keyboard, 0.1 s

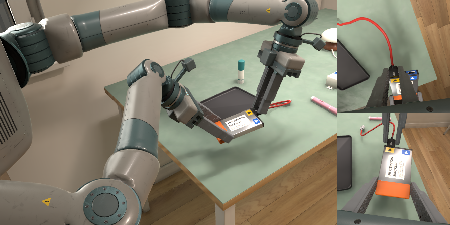R 92 499 655, 67 72 16, 23 0 -97, 74. L 206 472 704, -30 95 -7, 23 0 -97, 21. Camera 606, -5 55 83, 100 10 0

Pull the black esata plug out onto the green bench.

R> a1 x10 L> d1 w1 x21
